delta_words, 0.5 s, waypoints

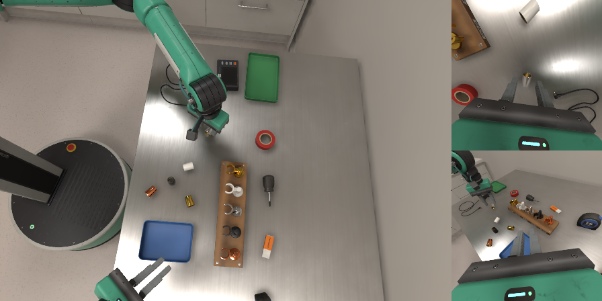R -99 643 -45, 62 52 59, 69 -1 -72, 12. L -6 770 344, 1 100 2, -82 0 57, 40. Camera 820, 6 94 33, 100 -6 0

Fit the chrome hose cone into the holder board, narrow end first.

R right 0 L left 6 down 36 near 9 tipaway 22 tipright 15
